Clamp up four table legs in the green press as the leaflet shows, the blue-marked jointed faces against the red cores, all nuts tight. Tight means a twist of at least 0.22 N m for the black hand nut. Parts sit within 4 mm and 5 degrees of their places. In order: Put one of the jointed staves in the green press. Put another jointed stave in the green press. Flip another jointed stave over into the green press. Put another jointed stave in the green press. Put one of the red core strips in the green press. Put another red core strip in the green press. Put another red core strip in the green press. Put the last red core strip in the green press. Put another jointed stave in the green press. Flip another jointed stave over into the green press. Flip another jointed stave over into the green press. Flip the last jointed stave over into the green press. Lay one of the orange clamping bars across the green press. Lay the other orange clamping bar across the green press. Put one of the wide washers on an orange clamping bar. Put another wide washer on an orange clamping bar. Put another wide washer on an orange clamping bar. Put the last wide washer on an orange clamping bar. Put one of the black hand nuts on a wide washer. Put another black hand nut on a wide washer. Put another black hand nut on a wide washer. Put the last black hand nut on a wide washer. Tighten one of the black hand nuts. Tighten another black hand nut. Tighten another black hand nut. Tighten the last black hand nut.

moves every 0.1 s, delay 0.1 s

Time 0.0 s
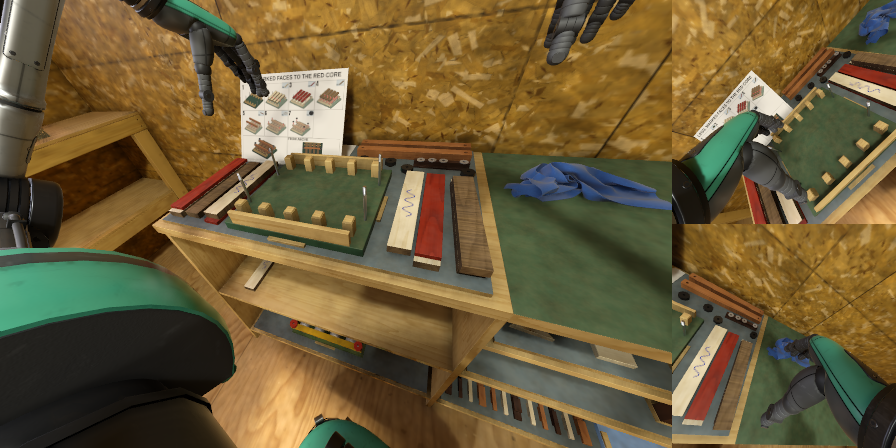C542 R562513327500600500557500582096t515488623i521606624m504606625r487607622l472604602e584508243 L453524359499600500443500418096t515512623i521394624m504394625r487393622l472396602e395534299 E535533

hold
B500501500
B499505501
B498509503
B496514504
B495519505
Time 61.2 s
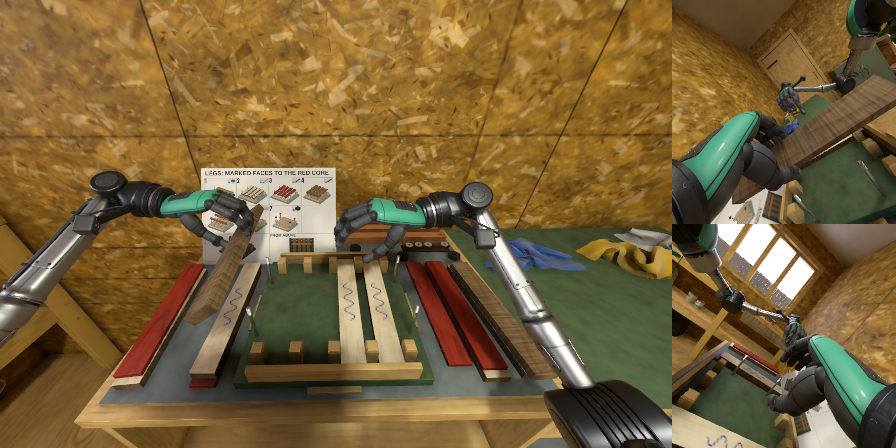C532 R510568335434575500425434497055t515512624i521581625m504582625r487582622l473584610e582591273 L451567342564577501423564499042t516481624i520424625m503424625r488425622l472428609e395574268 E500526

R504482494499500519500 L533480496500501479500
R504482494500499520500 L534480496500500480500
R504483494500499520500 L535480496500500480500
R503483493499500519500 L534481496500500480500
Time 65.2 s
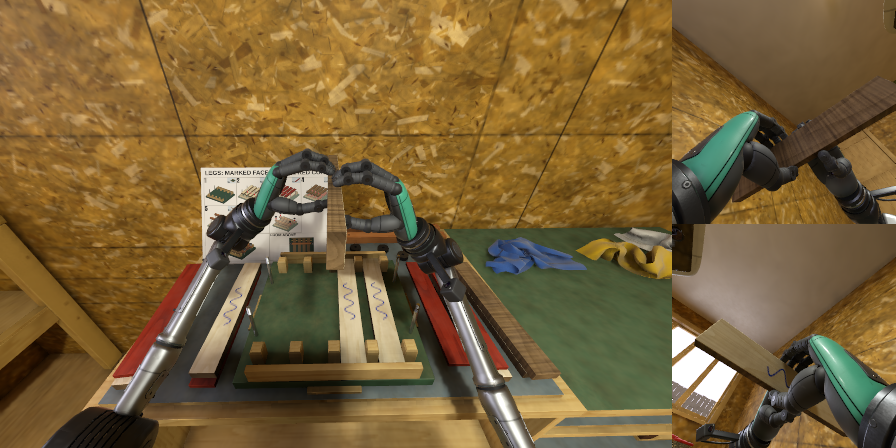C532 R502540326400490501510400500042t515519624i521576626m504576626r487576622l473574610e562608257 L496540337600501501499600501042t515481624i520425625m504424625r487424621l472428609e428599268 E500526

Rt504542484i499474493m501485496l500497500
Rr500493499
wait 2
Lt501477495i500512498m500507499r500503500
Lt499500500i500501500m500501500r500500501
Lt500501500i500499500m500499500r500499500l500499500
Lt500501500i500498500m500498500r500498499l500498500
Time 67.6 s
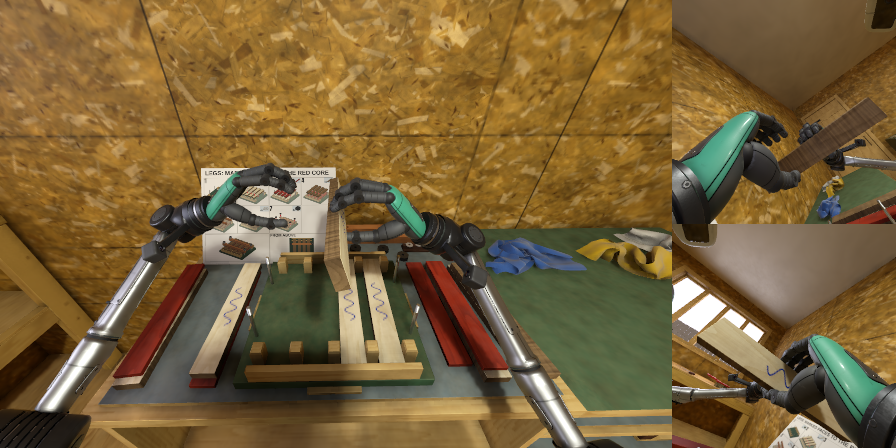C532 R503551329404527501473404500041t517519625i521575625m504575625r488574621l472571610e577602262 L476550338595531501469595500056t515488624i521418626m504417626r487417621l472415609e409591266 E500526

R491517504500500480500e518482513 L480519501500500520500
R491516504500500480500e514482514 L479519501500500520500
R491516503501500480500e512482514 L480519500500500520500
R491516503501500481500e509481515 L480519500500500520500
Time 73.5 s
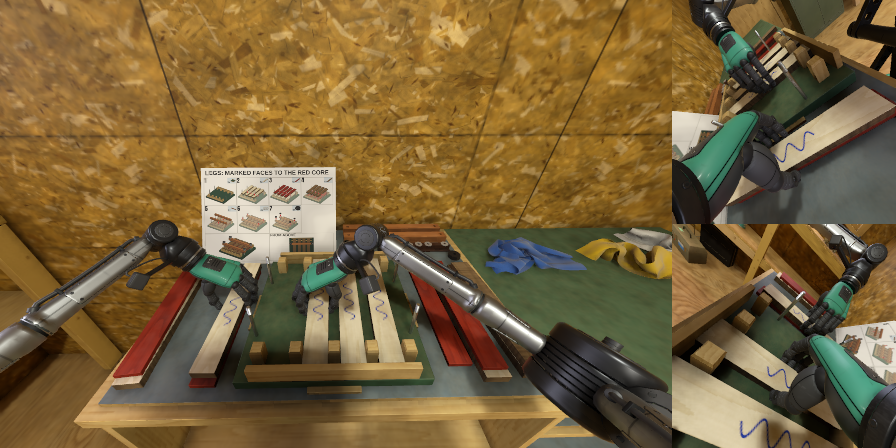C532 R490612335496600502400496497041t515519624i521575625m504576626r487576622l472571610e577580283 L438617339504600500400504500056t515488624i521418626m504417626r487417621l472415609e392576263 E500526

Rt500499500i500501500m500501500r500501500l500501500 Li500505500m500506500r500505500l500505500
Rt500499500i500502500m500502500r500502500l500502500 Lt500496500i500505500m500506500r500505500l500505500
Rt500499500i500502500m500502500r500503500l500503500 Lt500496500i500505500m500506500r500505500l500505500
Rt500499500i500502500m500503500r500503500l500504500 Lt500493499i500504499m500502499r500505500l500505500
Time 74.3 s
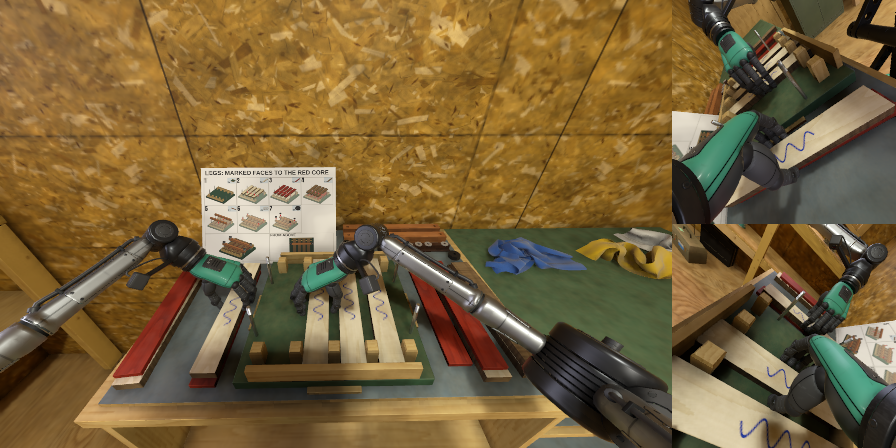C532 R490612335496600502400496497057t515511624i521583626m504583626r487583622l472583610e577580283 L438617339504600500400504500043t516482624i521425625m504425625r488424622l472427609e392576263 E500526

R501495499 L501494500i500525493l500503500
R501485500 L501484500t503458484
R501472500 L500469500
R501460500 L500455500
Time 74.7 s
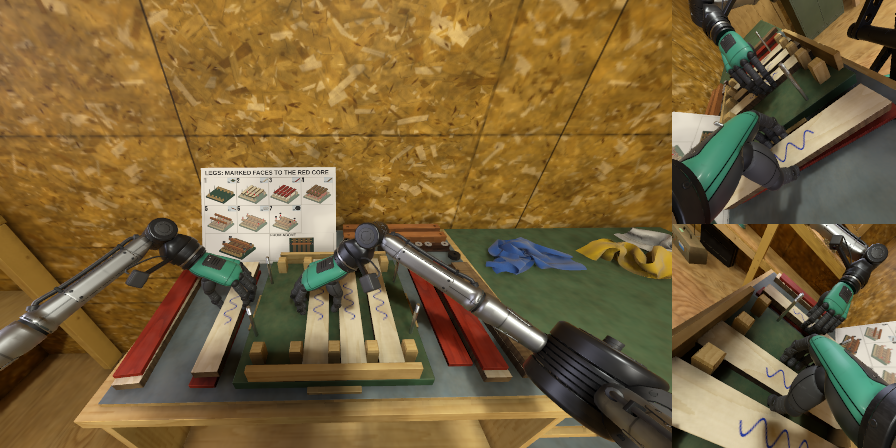C532 R490610335496600502400496497055t515511624i521582626m504582626r487582622l472584610e578579284 L438614339504600500400504500042t517481624i521425625m504425625r487425621l472429609e392575263 E500526

R507455500 L506447499
R517455501 L515446499500500498500
R531464502 L528455500500500496500
R543479502 L541468501500500494500e510497514
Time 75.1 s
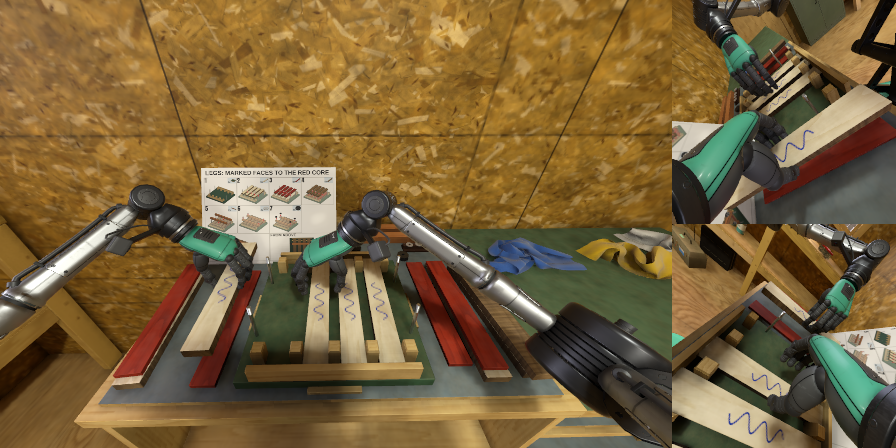C532 R493593335496600502400496497055t515512624i521582626m504582626r487582622l472584610e579573287 L440595339505600500400505500042t517481624i521425625m504425625r487425621l472430609e392570266 E500526

R551491503499500499500 L551483501500500492500e513503513
R554497503 L555494500500499491500
R553497503 L550506500501499492500
R553499503499501499500e528494483 L539521500501499494500t501458483r501506499
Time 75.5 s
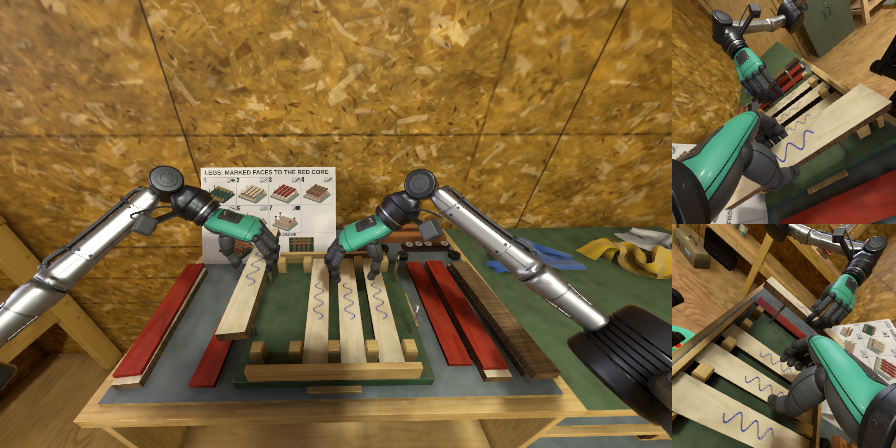C532 R512587336496600502400496497055t515512624i521582626m504582626r487582622l472584610e590571282 L459586340515599500401515500042t517481624i521425625m504425625r487425621l472430609e397571272 E500526

R552499503e527492483 L526527500501500496500
R552498503 L512525500
R552499503500500499500 L503517500500500499500
R553499503
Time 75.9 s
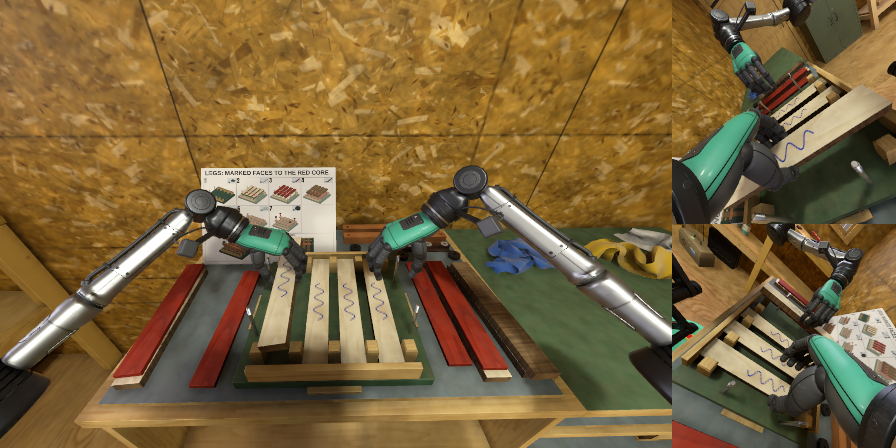C532 R534586338497600502400497498055t515512624i521582626m504582626r487582622l472584610e601568275 L472596340520598501402520500042t516481624i521425625m504425625r488425621l472430609e401577272 E500526

R553498503
R553498503499500499500
R551498503
R547499503
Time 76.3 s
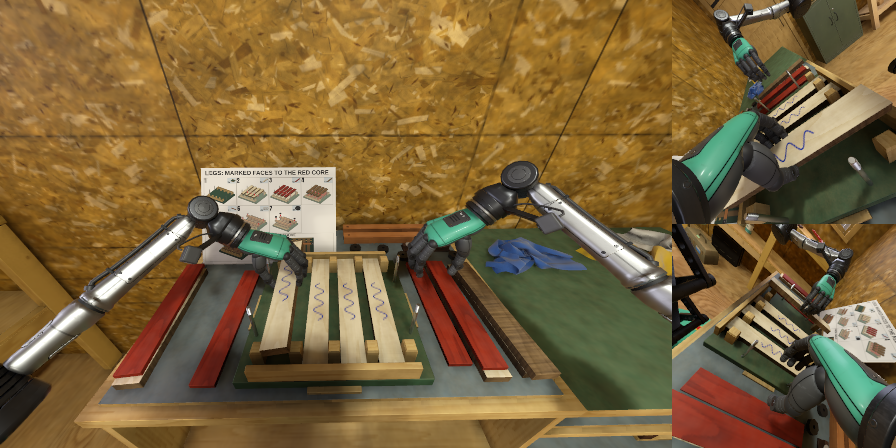C532 R556586339498600502400498498055t515512624i521582626m504582626r487582622l472584610e609566269 L472598340521598501402521499042t516481624i521425625m504425625r488425621l472430609e401577272 E500526

R538499502500501499500
R527499501
R516499501
hold
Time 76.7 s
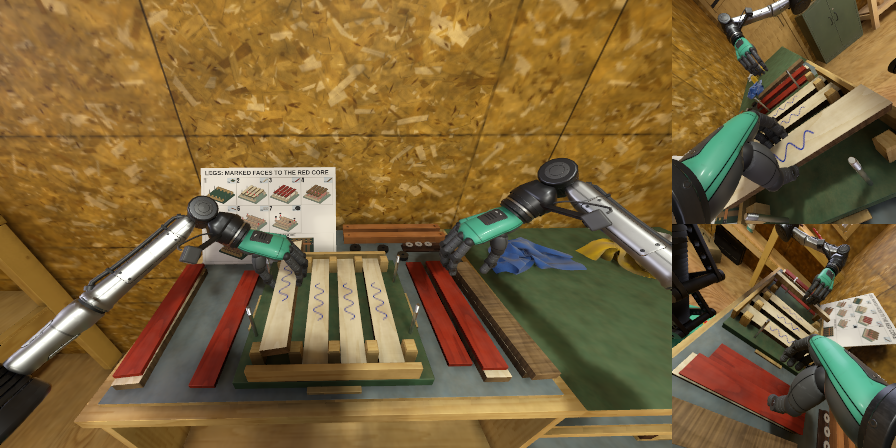C532 R572585340498600502400498499055t515512624i521582626m504582626r487582622l472584610e612564266 L472598340521598501402521499042t516481624i521425625m504425625r488425621l472430609e401577272 E500526

hold
hold
hold
hold
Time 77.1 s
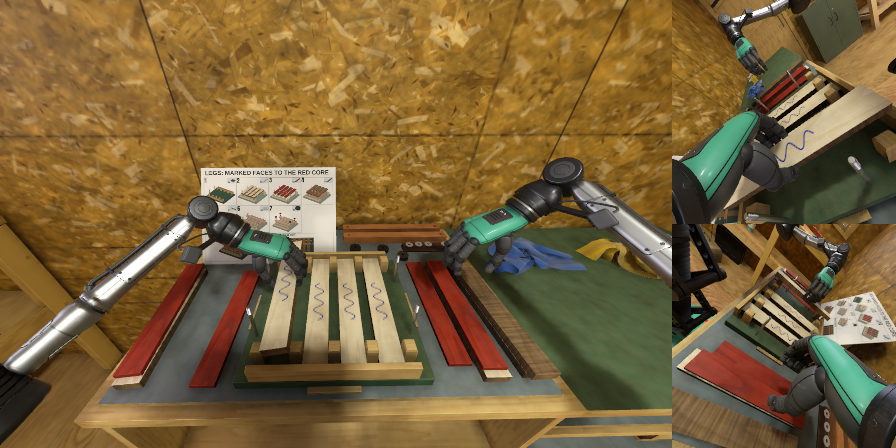C532 R574585340499600501400499499055t515512624i521582626m504582626r487582622l472584610e612564266 L472598340521598501402521499042t516481624i521425625m504425625r488425621l472430609e401577272 E500526

Rt500498501i500504501m500501500r500499499
Rt500491501i501512501m501507500r500485495l501494500 Lt500458484
Rt500482500i502515500m502516500r501465478l504470492
Rt500480498i502518498m502520500r502463459l507456471
Rm502516499r504478453l505467454
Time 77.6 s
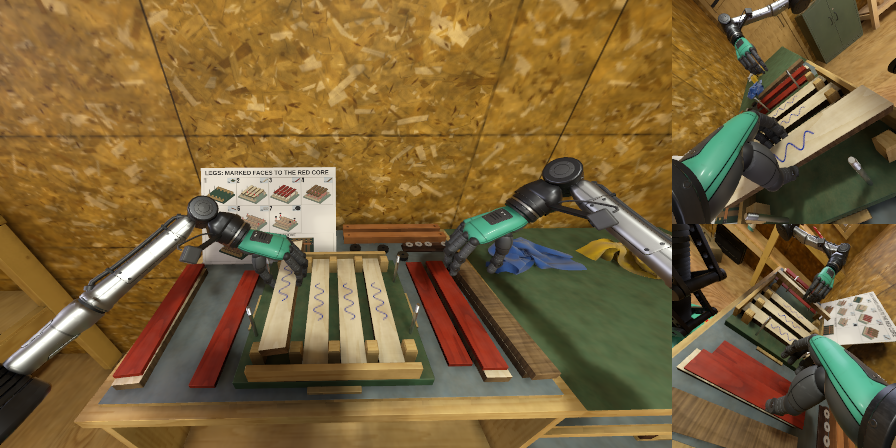C532 R574585340499600501400499499075t515502626i522593627m505590626r486562614l474571609e612564266 L472598340521598501402521499042t515481624i521425625m504425625r488424622l472430609e401577272 E500526

Ri501507498m501509499l502488462
Rl500499483
Rr500500498l500502495
R501501500t500502500i500494501m500497500r500500499l501501497 L500500500
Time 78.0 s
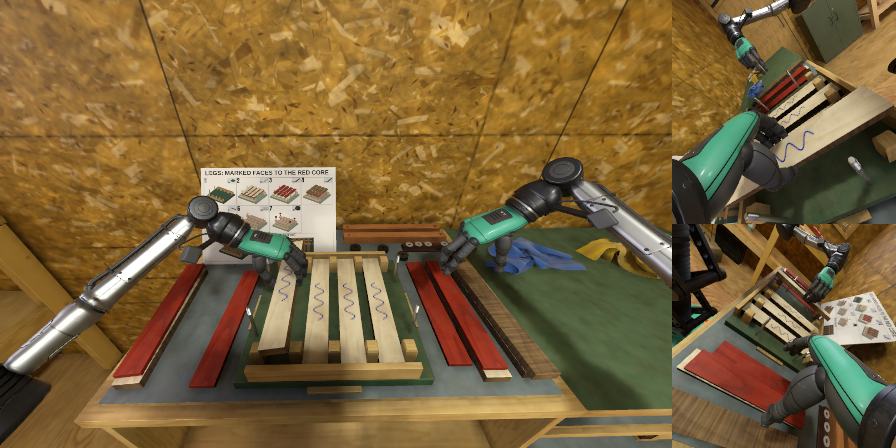C532 R574585340499600501400499499096t515489623i524606624m506606625r490540567l478538562e612564266 L472598340521598501402521499042t515481624i521425625m504425625r488424622l472430609e401577272 E500526

R505510505t500507501i500488501m500491500 L500505501500502500500
R508522509500500499500t500512501i500485501m500488500 L500510501500503500500
R506535507t500514501i500487500m500488500e498507499 L500512501
R503541503t500512500i500488500m500488500e500509494 L500511501500501501500
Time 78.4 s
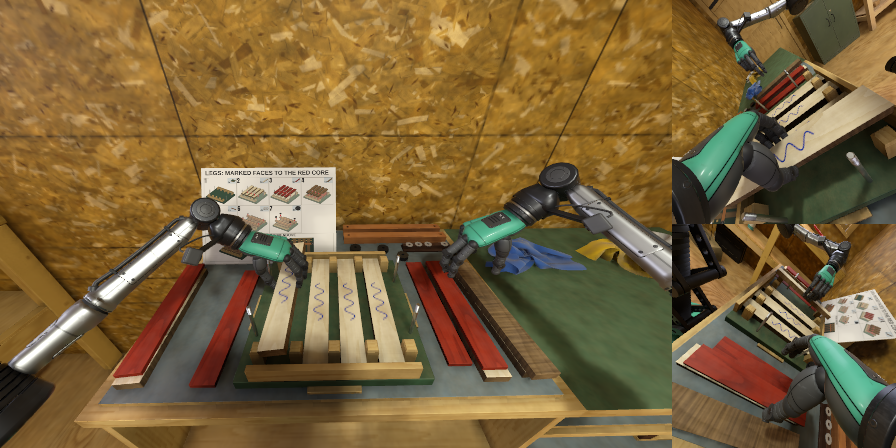C532 R576590342499600501400499499085t515496624i524593625m506598625r490540566l479539560e611565267 L472600340521598500402521501042t515481624i521425625m504425625r488424622l472430609e402578272 E500526

R501534500t500512500i500495500m500488500 L497506500
R500523499t500505500i500495500m500494500 L495502499500500501500
R500510499t500504500m500495500 L497502499501500506500
R499503499t500503500i500498500m500498500 L502504499502500512500
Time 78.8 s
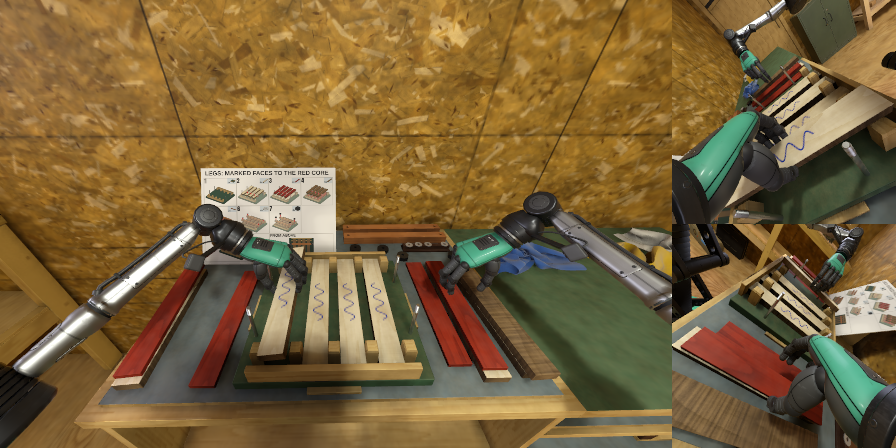C532 R576604343500600501400500499058t515510625i523583625m506584625r490540566l479539560e611568265 L470603340520598500402520502042t515481624i521425625m504425625r488424622l472430609e402579272 E500526

Rt501518498i500492499m500491498r500500498l500500498 L504506497503500513500
R500500500t500501500i500499500m500499500r499500500l499500500 L504506496503500510500
Rt500497500l500500501 L502507497503500505500
Rm500503501r500500501 L501509498501500502500
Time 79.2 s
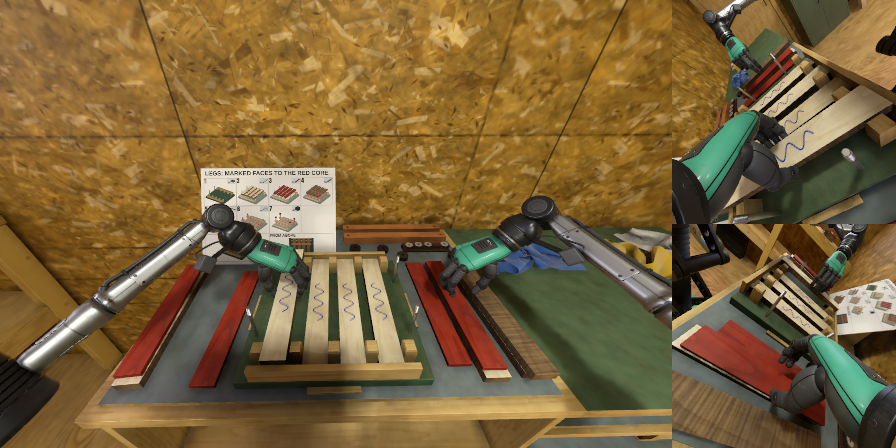C532 R576605343500600501400500499045t515518624i523578625m506579625r490540566l478539559e611568265 L471606340503600504400503502042t515481624i521425625m504425625r488425622l472430609e402577273 E500526

L500512499499501500500
Ri500501500 L501514501497501500500
L500513501496500500500
L500510501497500500500
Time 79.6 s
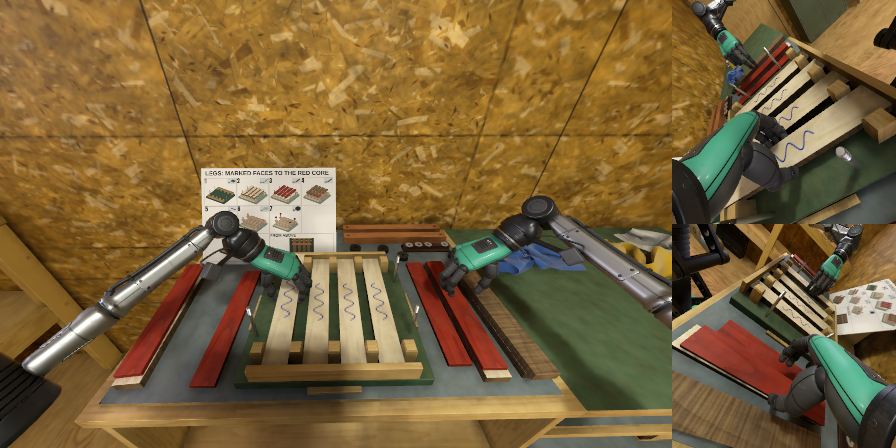C532 R576605343500600501400500499052t515513624i523580625m506581625r490540566l479539560e611568265 L471611340503600503400503502042t515481624i521425625m504425625r488425622l472430609e403578273 E500526

L500505500
hold
hold
hold
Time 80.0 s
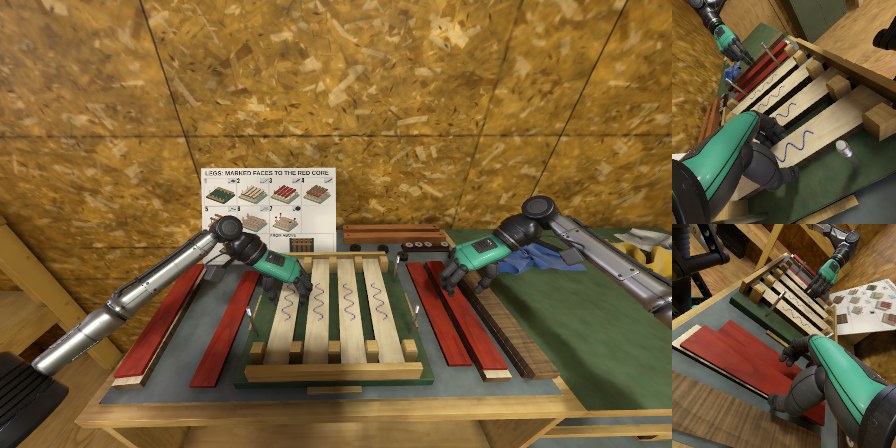C532 R576605343500600501400500499052t515513624i524580625m506581625r490540566l479539560e611568265 L471613340503600500400503502042t515481624i521425625m504425625r488425622l472430609e404579273 E500526

hold
L500500500499500500500t500477495i500513498m501507499r500503499
Lt501500500i500501500m500501500r500501500
Lt500501500i500499500m500499500r500499500l500499500
Lt500501500i500498500m500498500r500498500l500498500
Lt500501500i500498500m500497500r500497500l500497500
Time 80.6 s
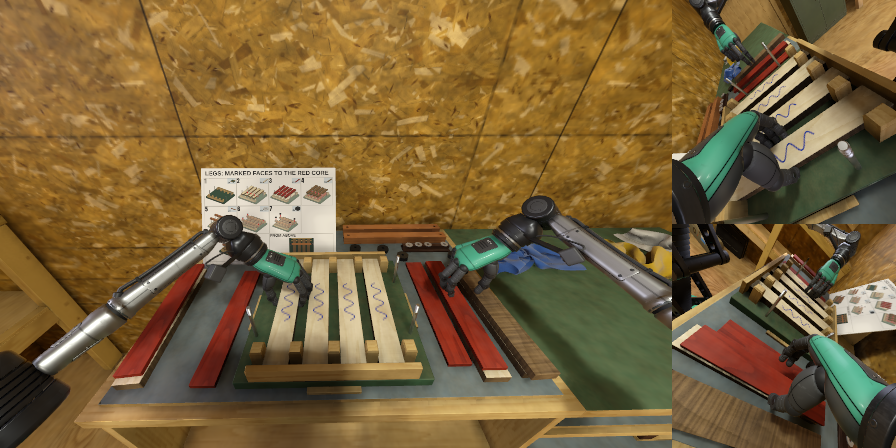C532 R576605343500600501400500499052t515513624i524580625m506581625r490540566l479539560e611568265 L471613340503600499400503502046t516484624i521423625m504424626r488424622l472429609e404579273 E500526

Lt500501500i500498500m500497500r500497500l500496500
Lt499507500i500493500m500491500r500493500l500489500
Lt499505500m500490500r500496500
Lt499503500i500497500m500490500
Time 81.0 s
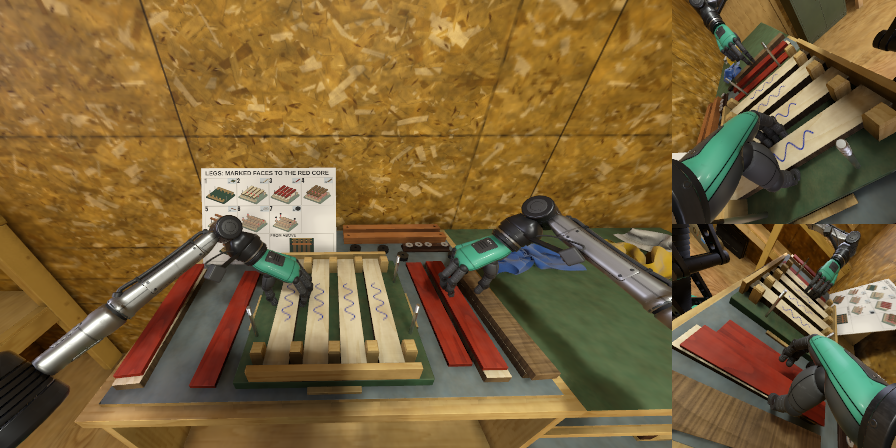C532 R576605343500600501400500499052t515513624i524580625m506581625r490540566l479539560e611568265 L471613340503600499400503502057t515489625i521416626m504419625r487417622l472418609e404579273 E500526

Lt500499500i500502500m500492500r500501500l500497500
R500504500 L502496500
R498511500 L502487500m500493500
R497518500 L502473500
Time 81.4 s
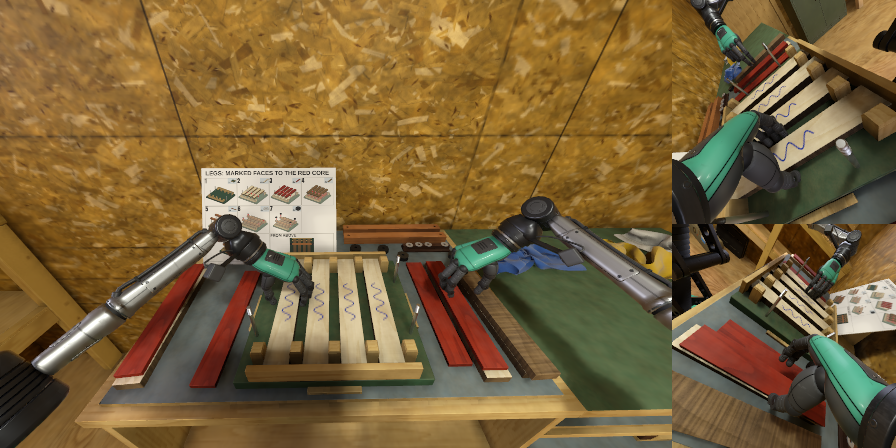C532 R576606343500600501400500499052t515513624i524580625m506581625r490540566l479539560e611569265 L471612340503600499400503502058t515488625i521418626m504414625r487418622l472415609e405579273 E500526

R498521500 L500461500m500501500
R499519500 L494455499501500500500m500506500
R499515499 L485454498m500507500
R499509499 L473463497500500501500m500505500
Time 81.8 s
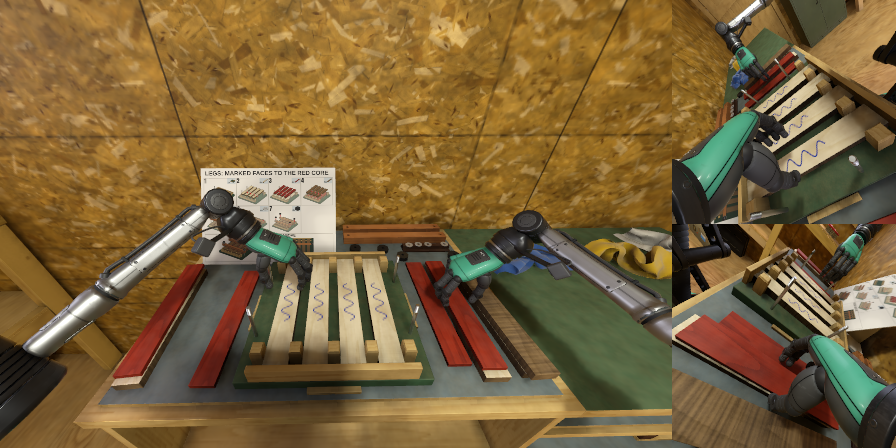C532 R575614343500600501400500499052t515513624i524580625m506581625r490540566l479539560e610571264 L470597340503600500400503502057t515488625i521418626m504415625r487418622l472415609e404575276 E500526

L461475497e481485492
L453488496499499501500
L449494496
R500499500 L448497496500499501500
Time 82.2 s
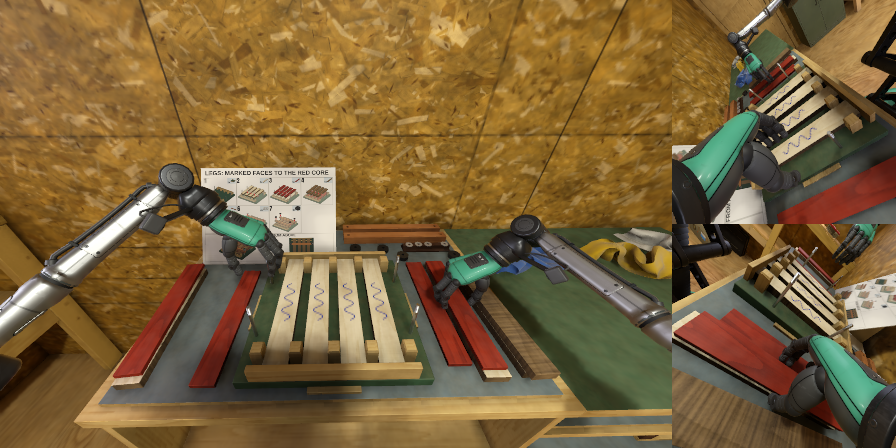C532 R575615343500600501400500499052t515513624i524580625m506581625r490540566l479539560e610572264 L454588338502600500400502501055t515488625i521418626m504418625r487418622l472415609e397569273 E500526

L448498496500499502500
L451498497
L455498497500499501500
L464498497500499501500
